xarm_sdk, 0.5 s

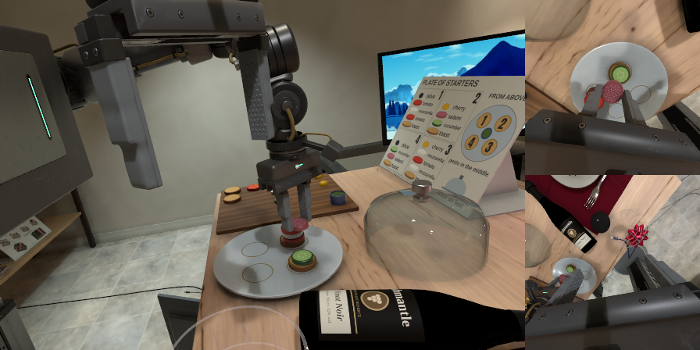R 431 -213 305, 0 0 -100, -64 -77 0, 110. L 513 77 90, 0 0 -100, -81 -58 0, 36. Base. Camera 464 -451 349, 0 95 -30, 99 -5 -15
right.set_servo_cartesian([431.0, -213.2, 305.1, -179.9, 0.1, -40.0])
right.set_gripper_position(850)
left.set_servo_cartesian([512.8, 77.5, 89.9, -179.9, 0.3, -54.4])
left.set_gripper_position(279)
base.move(0.0, 0.0, 0.0)

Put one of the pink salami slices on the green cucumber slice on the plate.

right.set_servo_cartesian([430.9, -212.7, 305.1, -179.9, 0.1, -40.0])
left.set_servo_cartesian([508.7, 57.5, 85.9, -180.1, 0.1, -54.5])
left.set_gripper_position(265)
base.move(0.1, 0.0, 0.0)
